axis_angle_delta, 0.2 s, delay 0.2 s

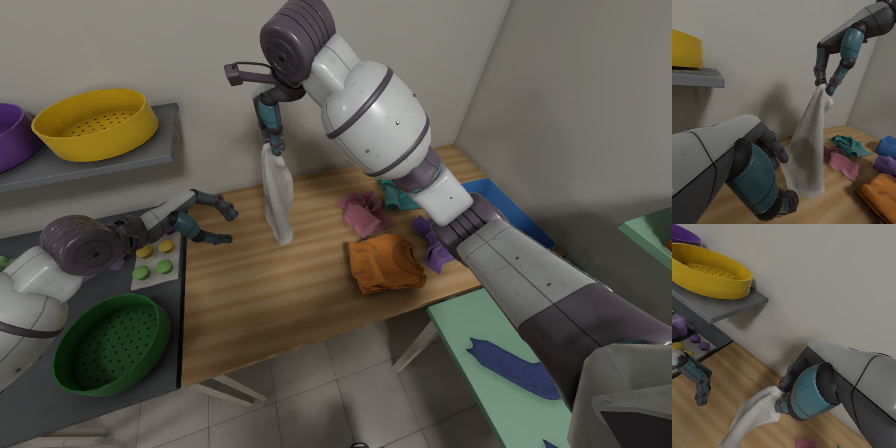R 676 65 346, -8 7 -99, 94 35 -5, 0, tips 22 50 154, 30 68 156, 6 62 155. L 573 202 205, 6 -67 -74, -99 6 -14, 46, tips 22 -25 153, 30 -91 154, 6 -91 154. Base. Head -7 51. Camera 156 -9 695, 62 -8 -78, -12 -99 0

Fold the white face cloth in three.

right position: 0.9 0.7 0.0; rotation: 0.12 0.34 -0.93 16.8; thumb: 0.4 3.8 -1.8; index: -0.1 -2.6 -1.2; middle: 0.2 -1.3 -0.7
left position: 0.0 -0.6 -0.2; rotation: -0.14 0.20 0.97 3.5; thumb: 0.0 0.0 0.0; index: 0.0 0.0 0.0; middle: 0.0 0.0 0.0
base: 0.0 0.0 0.0
